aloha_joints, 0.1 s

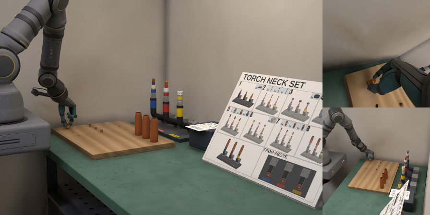R joints -5 36 42 132 53 -33 -54, 350 274 41, 0 0 -100, 88 48 0, 8, tips 13 25 105, 13 54 105, 5 37 62. Torso joints 571. Base. Camera -169 -1265 396, 51 84 -18, 86 -52 1
[-0.088, 0.634, 0.729, 2.297, 0.928, -0.571, -0.935, 0.10, 0.013, 0.025, 0.105, 0.013, 0.054, 0.105, 0.005, 0.037, 0.062, 0.571, 0.000, 0.000, 0.000]

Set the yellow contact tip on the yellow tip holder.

[-0.093, 0.650, 0.726, 2.293, 0.913, -0.581, -0.928, 0.00, 0.013, 0.031, 0.105, 0.013, 0.049, 0.105, 0.005, 0.037, 0.062, 0.571, 0.000, 0.000, 0.000]
